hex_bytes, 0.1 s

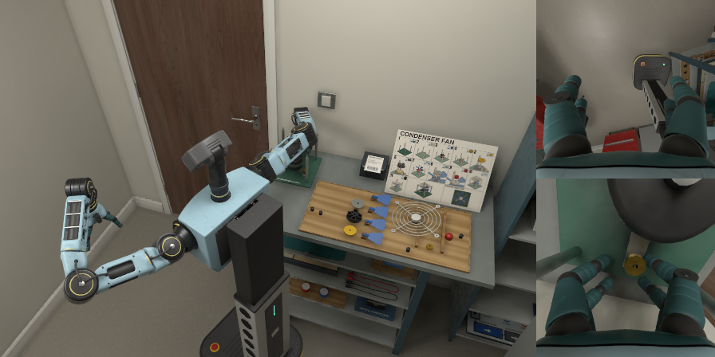R 121 1414 1695, 2 100 -10, -100 3 9, 40, tips 19 -26 131, 19 30 132, -19 26 131, -19 -26 131. L -624 1143 956, 0 100 0, 64 0 77, 112, tips 19 66 131, 19 -66 131, -19 -66 131, -19 66 131. Base. Camera 1457, -2 69 73, 100 4 0

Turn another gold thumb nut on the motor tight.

7CA84E7FC7DB7AC7FFADB800800800800800800800800800800800800800800800800800800000800800800800800800800800800800800800800800800
